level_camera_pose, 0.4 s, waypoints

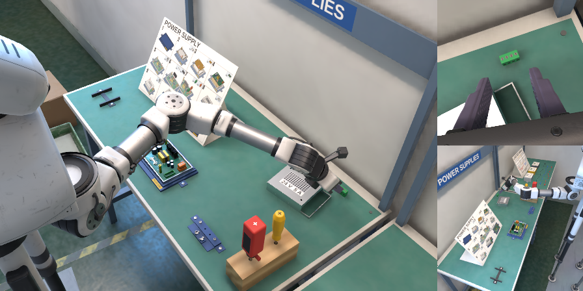R 340 1011 880, 54 78 31, 49 0 -87, 45. Base. Camera 1094, 0 70 72, 100 0 0
R585753470554578531549500413045 B500500500

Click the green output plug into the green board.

R596767477550578539561500421045
